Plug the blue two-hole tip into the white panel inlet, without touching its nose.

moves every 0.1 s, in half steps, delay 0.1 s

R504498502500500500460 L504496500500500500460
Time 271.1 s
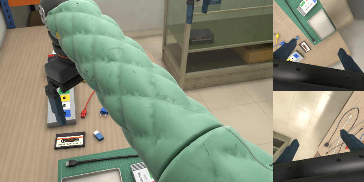C539 R554613502500600500439500421110e652576580 L468603363500600500439500421110e543564263

R496500500502502501460 L503498503500496500460
R481506499501504503460 L501500513499490497460
R455516499503506503460 L497502529498482495460
R426528502507510505460 L493504545499476493462
R409534500507512505500 L491508555499472491500
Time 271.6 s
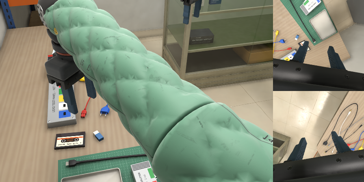C539 R544617501498600503435501424046e644577577 L466604369504600499450501413032e541555269

R408536499506512507500e426512465 L490508556499470493500
R406536498508512507500e425508461 L492506557499470493500
R408534497508512507500 L494506556499470493500
R408534497508512507500 L492506555501470492500
R408534499508512507500 L492506557501470492500
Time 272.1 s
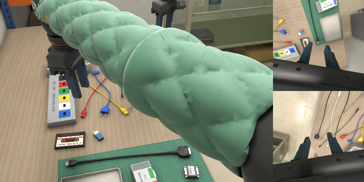C539 R515629501494599510426503433045e625579567 L463608387513599500479503402032e535542285

R408536499508512507500 L490508556499470493500
R409538500506512507500 L492506557499470493500
R409538500506512507500 L492506557499470493500
R409536500508512507500 L492506557499472491500
R408538499508512507500 L491506559499472491500
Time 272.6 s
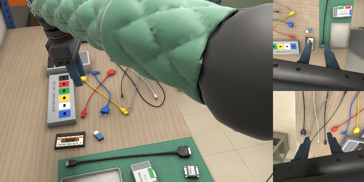C539 R491639501491598517419503441045e607584553 L459611401520598502505501400032e529534303

R412540499508510507500 L491508555499470493500
R412542499508510507500 L492508557499470493500e463508563
R410542498507512509500 L491506559499470493500e456526555
R412546499507512509500 L490508556499470493500e452536549
R414548499508512507500 L491506559499470491500e454536550
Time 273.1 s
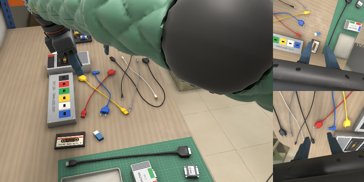C539 R466652501488596524413502450045e591591536 L456614417526596507532498405032e521536315

R422550500508512507500 L492506555501470492500e458534550
R439548501508512507500 L494504547500472494500e463534543
R461538501506510507500 L496500537499474493500e468530536
R482526501506508507500 L501498524500480496500e476520531
R495514502 L503498514501488498500
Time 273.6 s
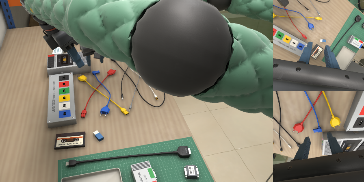C539 R451665501487594531408500460045e580599521 L453616429531594513555494417032e515541322

hold
R503496499
hold
hold
L503496499
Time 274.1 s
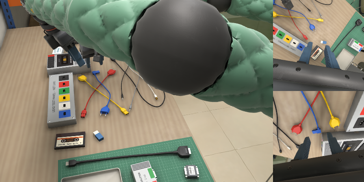C539 R451665501486594531408500460045e580599521 L453616429531594514556494417032e515541322

hold
R506494500 L507492499
R506492500
L504494500
hold
hold
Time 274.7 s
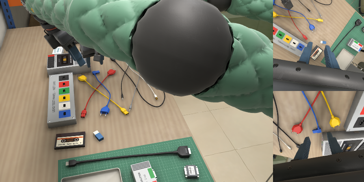C539 R451665501486594531408500460045e580599521 L453615429531594514556494417032e515541322

R502512501500500500471
R501526503
R501544503500502500500
R500554504
R500552504
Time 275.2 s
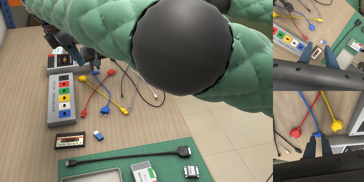C539 R451675501487594531408500461016e579604520 L453615429531594514556494417032e515541322

R502536505
R503526503
R504514502
hold
hold
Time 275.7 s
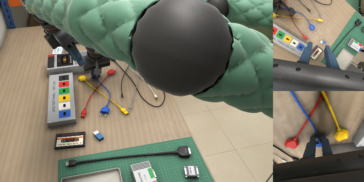C539 R450681502487594532408500461016e579608519 L453615429531594514556494417032e515541322

hold
R502496501500500500484
hold
hold
hold
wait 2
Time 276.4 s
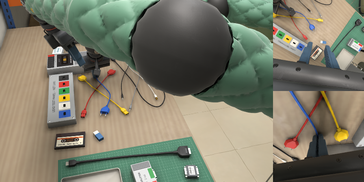C539 R450681502487594532408500461003e579608519 L453615429531594514556494417032e515541322

R504494500 L503498503500496500500
R504488500 L502500512499492497500e479520524
R503476499500500504500 L498506525498486495500e470534531
R501462498502500512500 L492516540499478493500e467534545
R497454497505500519500 L490522552499474493500
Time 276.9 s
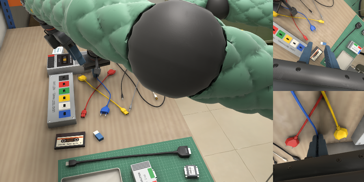C539 R450678502484593532408498461003e580605521 L453617433532593515562491422032e512545325

R495450491508498527500 L490520556499474493500
R495450487510498534500 L492520555499474493500e467540554
R497452481510498534500 L491520553500472494500e466546547
R495456476508498533500 L488522549500472494500e471532555
R494458472508498533500 L490520552499474493500e475528561
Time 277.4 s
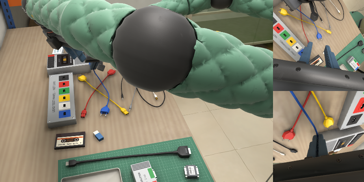C539 R448666498459583539412476458003e585596529 L449624447534591523579485441032e506550336

R495462470510498534500 L491522555499474493500e471544555
R496464468510498534500 L488522556499474493500e472546553
R495468464510498534500 L489520554499474493500e476534557
R497470460510498534500 L491520555499474493500
R498474458510498534500 L490520552500474496500e481534557
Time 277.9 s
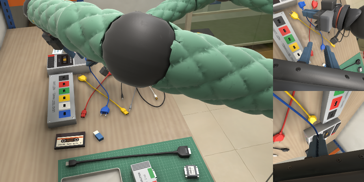C539 R446656488433559545426451453003e587591530 L444631464534589530591477465032e502555347

R497476460510498534500 L490520552500474496500e477548551
R497480460510498534500 L490520550499472493500e479546552
R497482464510498534500 L491518544499474493500
R501486472509498532500e485520479 L495512534500478494500
R501488481505498524500e486506477 L498504525500482496500
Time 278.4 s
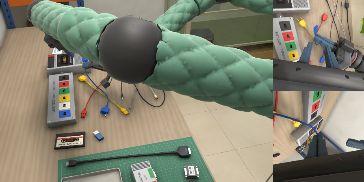C539 R444652478418531547445435447003e584593527 L441637477532587537595470487032e499561356

R502490490505498515500e487506479 L500500511499488497500
Re491508485
L502498501
hold
hold
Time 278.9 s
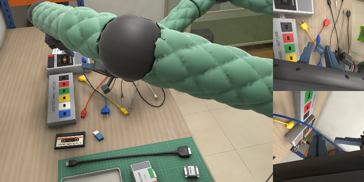C539 R444651477415525547450433445003e584591525 L441638478531587538595469493032e499561357

hold
L509508504498498504492
L515520511497496507500
L518530514494496508500
L517536516494496508500
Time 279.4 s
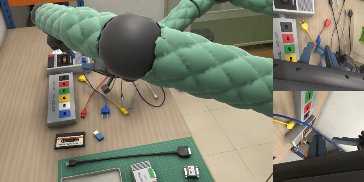C539 R444651477415525547450433445003e584591525 L442642480528588538596472495024e499560358

L512530513
L508516507
L506504502
L504498500
hold
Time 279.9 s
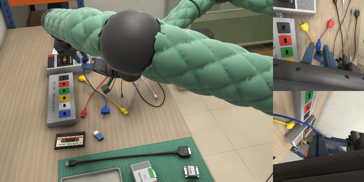C539 R444651477415525547450433445003e584591525 L444648482525590536597475497024e499561360

hold
hold
hold
L502496501499500502476
hold
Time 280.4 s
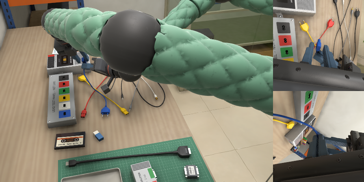C539 R444651477415525547450433445003e584591525 L444648482525590536597475497024e499561360

L504496500500500500500
hold
hold
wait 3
R502496501500500500521
hold
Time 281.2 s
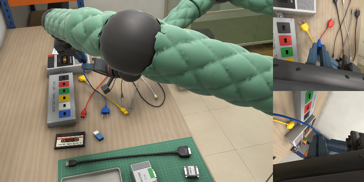C539 R444651477415525547450433445003e584591525 L444648482525590536597475497010e499561360

hold
hold
R513492495e495502491
R529488488e495474485
R544480483e500462489 L499496493497500501500
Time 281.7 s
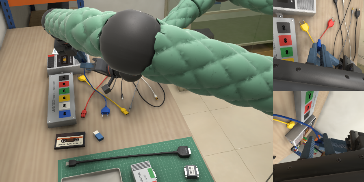C539 R447651475415525547450433445024e584587524 L444648482525590536597475497010e499561360

R555474482e507472503 L494496478490498504500
R555474488e509486510 L483500456480494507500
R548476500e511490515 L469506429473492508500e499506508
R536476508 L460512412470492509500e494518500
R526478511 L458524403468492510500e495512507
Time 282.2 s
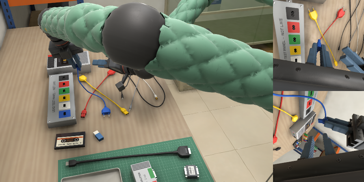C539 R459645473415525547450433445024e588578528 L437650467518596520598481506010e500558358

R516484513 L462532409465492512500e497506523
R513488512 L467544417465490512500
R508492507 L473550435465490512500
L483550456468492510500
L493542475470494509500e489532563
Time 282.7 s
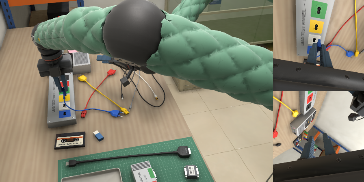C539 R462643476415525547450433445024e591576531 L428663448508599490598494518010e501556364

L499528487477494508500e484544543
L500514494485496505500e487540531
Le490530524
L504496500
L504496500499500502500
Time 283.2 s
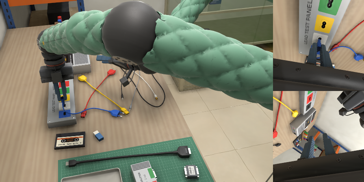C539 R462642476415525547450433445024e591576531 L428667446505598479598500522010e500560367

hold
hold
L502500501
L504502502
L504506502
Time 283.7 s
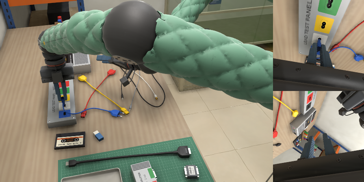C539 R462643476415525547450433445024e591576531 L428668446505598479598500522010e500560368

L504508502e488534519
L502510501
L503510499500500500500
L502506501
hold
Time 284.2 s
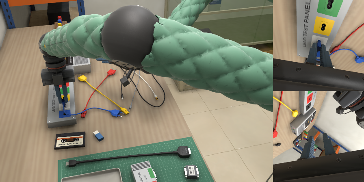C539 R462643476415525547450433445024e591576531 L428671446505597478598500522010e499562368

hold
hold
L502508501
L502516501
L502518501
L502522501
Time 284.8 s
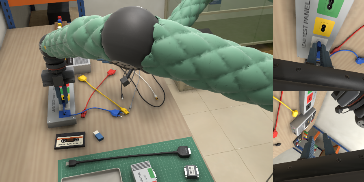C539 R462642476415525547450433445024e591576531 L428672446505597478598500522010e498563369

L502520501
hold
L503510499
L503502499
L503498499
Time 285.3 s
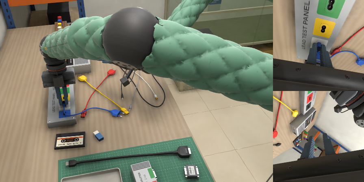C539 R461643476415525547450433445024e590577531 L428673446505597478598500522010e498564369

L504494502
L504492502
hold
hold
hold
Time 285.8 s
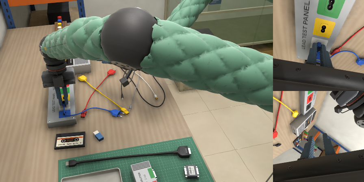C539 R461643476415525547450433445024e591576531 L428673446505597478598500522010e499563368

L502492501500500500530
hold
hold
L504496500
L504494500
L501476503
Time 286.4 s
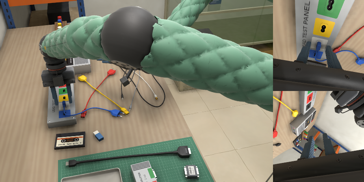C539 R462642476415525547450433445024e591576531 L428673446505597478598500522040e499563368

L500454504
L501426509e503498510
L502406512e503494508
L503408510e504494512
L501424507e502498516
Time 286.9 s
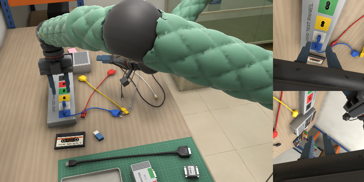C539 R462642476415525547450433445024e591576531 L428656448505598478598500522040e501556366

L500444506e499506519
L500464504e496512520
L504482502
hold
hold
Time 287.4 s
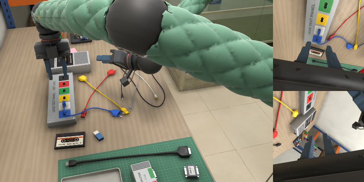C539 R461643476415525547450433445024e591576531 L427646449505597478598500522040e502554366

hold
hold
hold
L502496501
hold
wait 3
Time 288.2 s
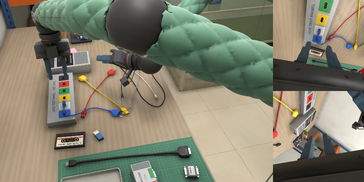C539 R462643476415525547450433445024e591576531 L427646450505597478598500522040e502554366

hold
hold
hold
hold
hold
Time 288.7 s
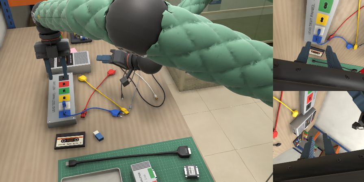C539 R462643476415525547450433445024e591576531 L427646450505597478598500522040e502554366

done
